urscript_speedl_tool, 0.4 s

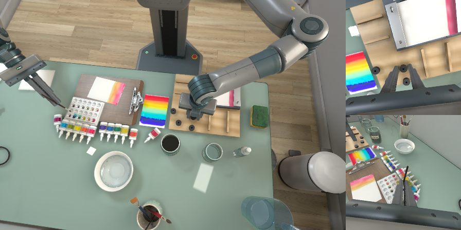R -457 630 267, 42 73 -53, -78 0 -62, 5. L 83 742 242, 0 100 0, 97 0 -23, 34. Base. Camera 770, -1 95 32, 100 1 0

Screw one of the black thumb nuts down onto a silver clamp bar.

speedl(in_tool([0.000, 0.000, 0.000, 0.00, 0.00, 0.00]), a=5) # right
rq_move(255) # right
speedl(in_tool([-0.001, 0.000, -0.013, 0.00, 0.01, -0.01]), a=5) # left
rq_move(216) # left
set_base([0.000, 0.000, 0.000])
